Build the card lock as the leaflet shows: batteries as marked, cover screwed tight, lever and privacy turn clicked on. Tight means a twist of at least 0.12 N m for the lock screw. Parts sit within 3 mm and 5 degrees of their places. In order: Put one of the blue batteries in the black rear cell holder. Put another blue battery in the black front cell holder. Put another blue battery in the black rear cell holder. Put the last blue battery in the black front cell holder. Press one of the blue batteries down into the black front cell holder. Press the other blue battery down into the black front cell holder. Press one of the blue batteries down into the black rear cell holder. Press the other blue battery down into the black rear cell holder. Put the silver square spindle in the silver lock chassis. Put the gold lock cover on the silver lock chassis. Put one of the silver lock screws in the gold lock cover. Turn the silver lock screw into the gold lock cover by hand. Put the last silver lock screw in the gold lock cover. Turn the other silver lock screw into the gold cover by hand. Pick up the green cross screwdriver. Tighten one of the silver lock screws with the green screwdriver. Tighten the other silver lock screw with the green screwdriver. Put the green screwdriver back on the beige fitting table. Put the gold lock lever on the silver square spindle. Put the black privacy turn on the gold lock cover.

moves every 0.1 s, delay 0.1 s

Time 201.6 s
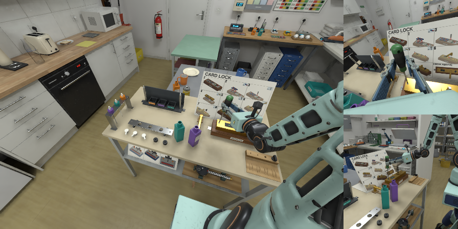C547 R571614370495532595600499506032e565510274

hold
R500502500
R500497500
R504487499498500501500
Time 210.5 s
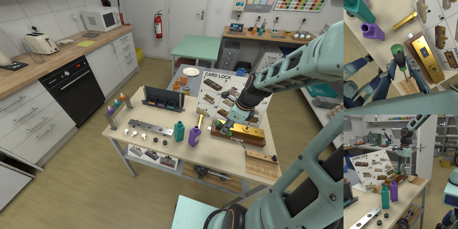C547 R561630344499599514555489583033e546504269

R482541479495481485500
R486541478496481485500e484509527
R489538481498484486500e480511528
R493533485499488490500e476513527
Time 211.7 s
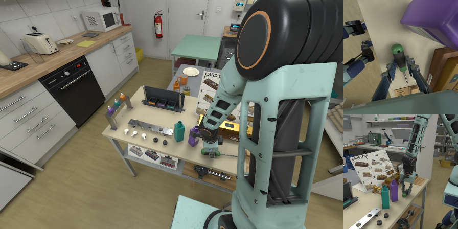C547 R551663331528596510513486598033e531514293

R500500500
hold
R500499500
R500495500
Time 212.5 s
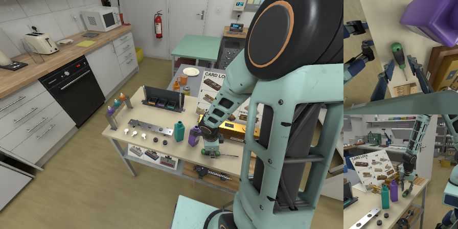C547 R551659331528596510513486598046e533511287

R499461517498489502500
R497470530497481504500
R497482543497474505500
R497494552495468505500
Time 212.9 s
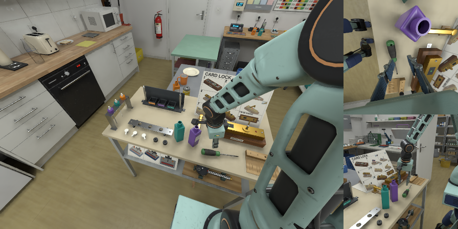C547 R550642340522597513496488599046e539506276

R496499556494464506500
R496501556494464505500
R496500557494463504500e534529539
R496500557494462503500
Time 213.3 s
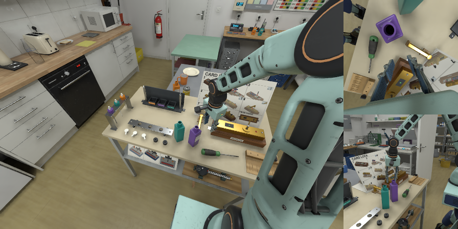C547 R549640363508599511448494585046e550513289

R497502556494464502500
R497509549494468501500
R497516540496474500500
R498519525498483500500
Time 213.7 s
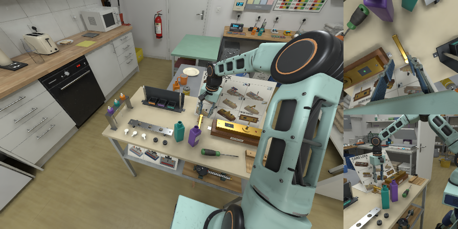C547 R548642386500600502412500547046e561531308

R500517511500493500500
R500509503501498499500
R500503501
R500500501501500500500
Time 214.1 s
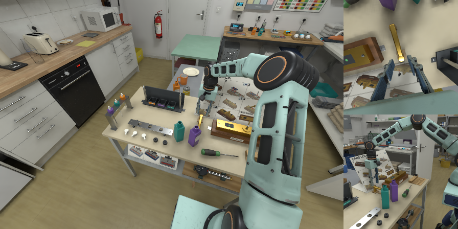C547 R547648393500600499405500533046e561541316

hold
R500500500501500500492
R499505500
R499511500
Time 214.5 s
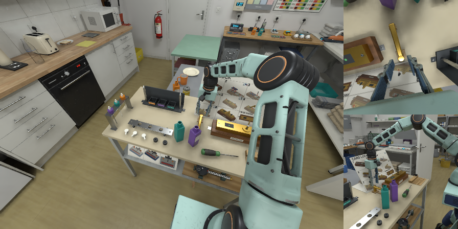C547 R547648393500600500405500532046e561540316

R499517501500499501500
R499520501
R500517500
R499511500
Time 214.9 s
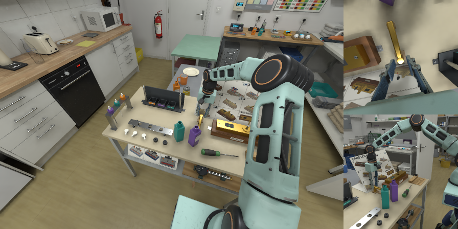C547 R547654394500600500405500531038e561543318

R500505500
R500502500
hold
hold
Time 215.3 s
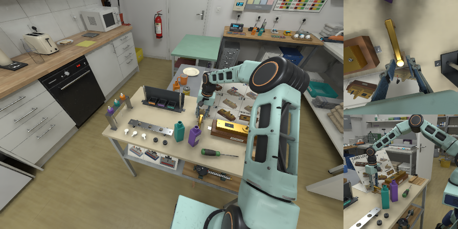C547 R547658394500600500405500531038e561545319

R500500500500500500462
hold
hold
hold
hold
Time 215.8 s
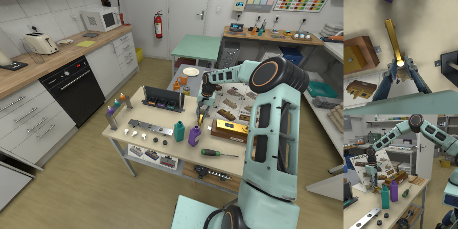C547 R547658394500600500405500531023e561545319

hold
R500499500
R500494500
R500487500
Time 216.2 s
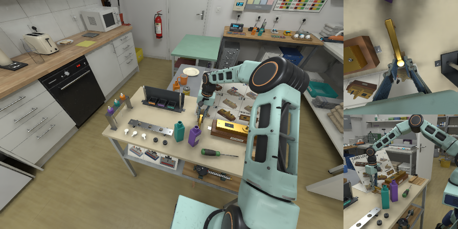C547 R547658394500600500405500531022e561545319

R502476498e504489491
R506464497
R511454494
R516451492
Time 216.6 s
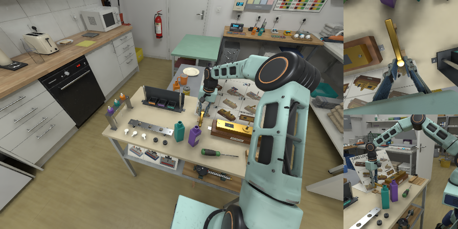C547 R548648393500600501405500531022e562540315

R524460487
R533473482
R541487477
R547496474e521490477
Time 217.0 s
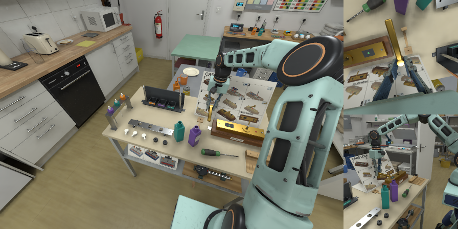C547 R558631387500600501405499531022e566530305

R550500473e522492477
R550499473e519493478
R550500473e518494479
R551500472499501499500e517496479
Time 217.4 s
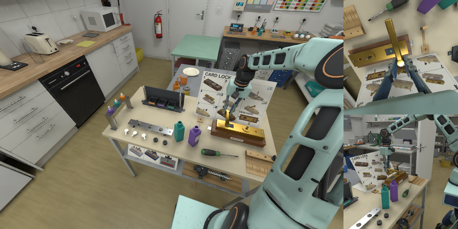C547 R579630375499600501405499531022e574525294

R550501473
R545502475
R532504483
R519505490
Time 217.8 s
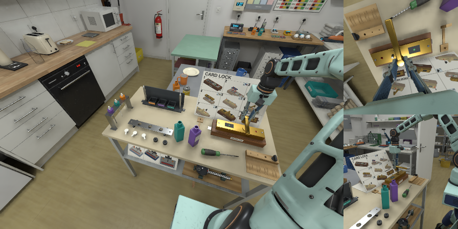C547 R601630363500600500405500532022e581524286

R508504496
hold
hold
hold
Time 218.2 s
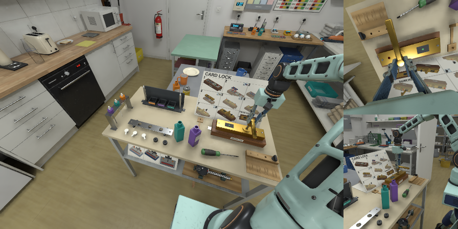C547 R606632360500600500405500532022e583525284

hold
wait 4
R500502500
R501505501
R501508501
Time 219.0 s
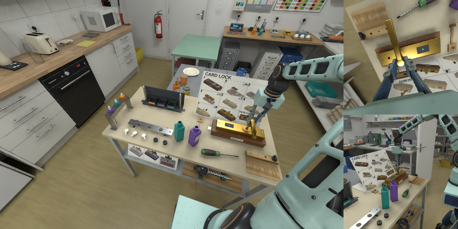C547 R606633361500600500405500532022e583525284

R500510501
R500512501
R500514500
R500514500
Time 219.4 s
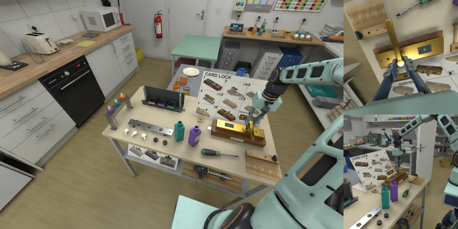C547 R606638361500600500405500532022e585527286

R499513500
R500509500
R501509500
hold
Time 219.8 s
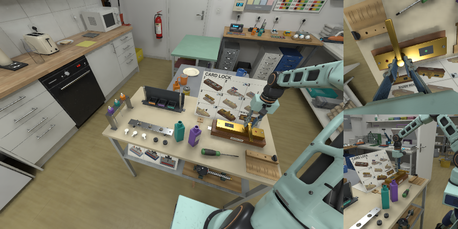C547 R606641361500600500405500532022e586528288

hold
R501503500
R500498500
R500497500
hold
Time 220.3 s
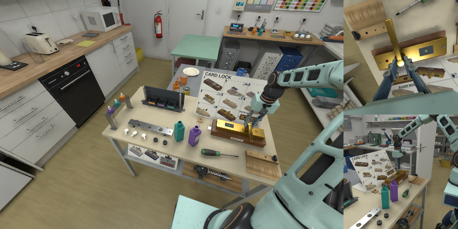C547 R606641361500600500405500532022e585528287

hold
R500499500
R500501500
hold
hold
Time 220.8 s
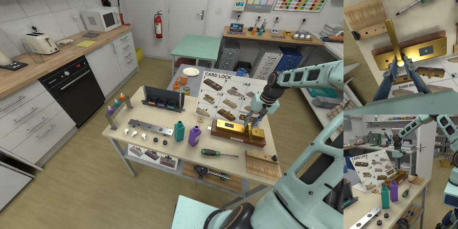C547 R606641361500600500405500532022e585528287

R500502500500499500516
hold
hold
hold
hold
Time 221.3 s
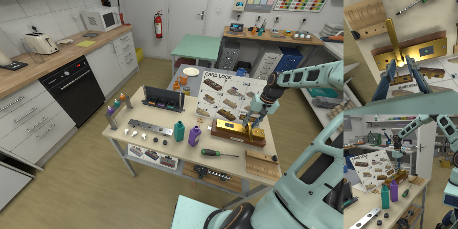C547 R606641361500600500405500531038e585528287

hold
R500497500
R500492500
R501485499
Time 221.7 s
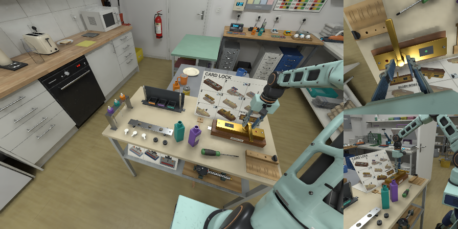C547 R606641361500600500405500531038e585528287

R503478496
R509477487e500490483
R517484474
R525493463
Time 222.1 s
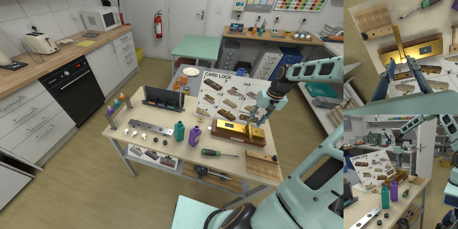C547 R609632357500600500405500531038e584524283

R528497457
R529500456
R529501455
R527506459
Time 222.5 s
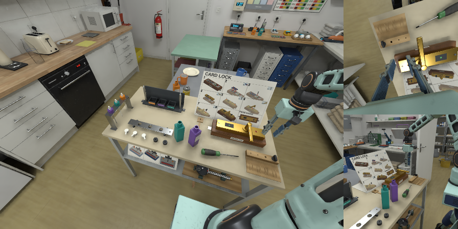C547 R619630340500600501405500531038e585519271

R524515464
R518528472
R512540480
R508539488e520515502
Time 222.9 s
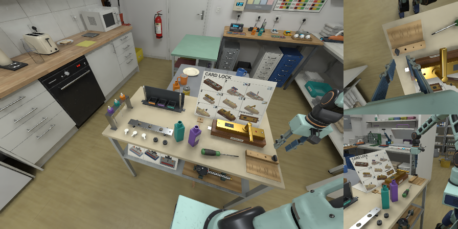C547 R630640323500600500405500531038e588519264

R504528495500501500500e515512502
R502516497
R500506499
hold
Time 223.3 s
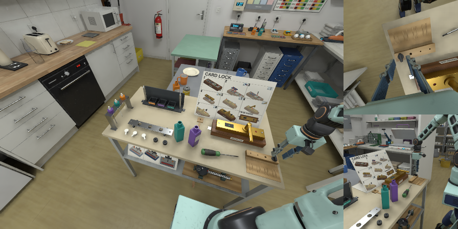C547 R632651320500600500405500532038e594524264

hold
hold
R500504500500499500484
R500508500
R500513500
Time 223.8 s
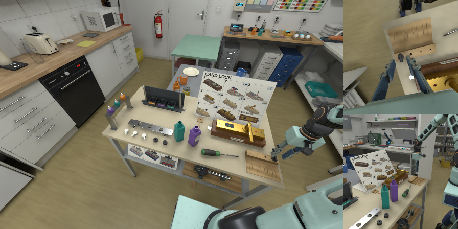C547 R632651320500600500405500532038e595525265

R499516500
R500513500
R500508499
R500503500
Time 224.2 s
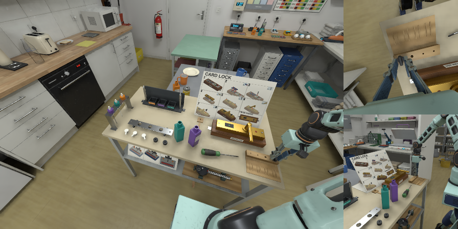C547 R632658320500600500405500531022e597528266

hold
hold
R500500500500500500478
hold
hold
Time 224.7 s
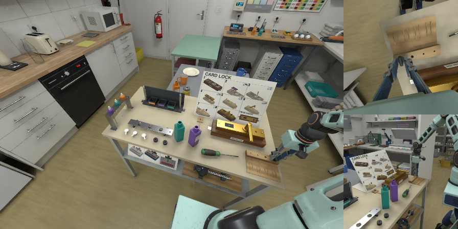C547 R632658320500600500405500531021e597528267

hold
hold
hold
R500499500
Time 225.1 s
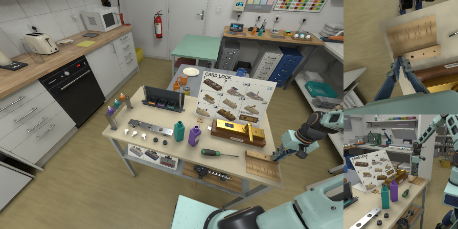C547 R632658320500600500405500531009e597528267

R500494500
R500487501
R498475504
R497464508
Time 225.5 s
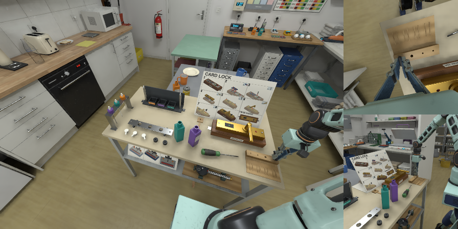C547 R632655321500600500405500531009e596526266

R494461518
R490466529
R485481540499500500500
R481493549
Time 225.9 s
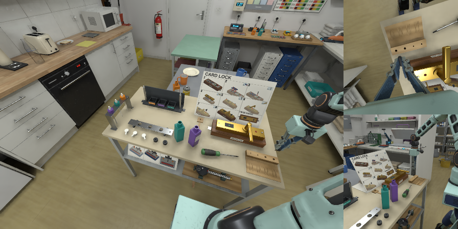C547 R630641326500600500405500532009e590521267

R480500552e502514530
R482501549501501500500e502516528
R487502536e500512522
R491503522e499508514
